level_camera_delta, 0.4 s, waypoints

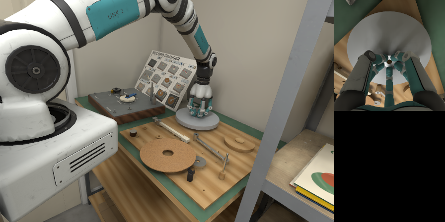R 180 380 845, 0 100 0, 68 0 -74, 24, tips 0 -18 145, 18 -6 145, 12 17 146, -12 17 146, -19 -7 146. Base. Camera 436, 3 41 91, 100 -8 0

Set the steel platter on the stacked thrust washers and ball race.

R497471501500500500485t500510495i485505491m490486491r511485491l518506491 B500500500
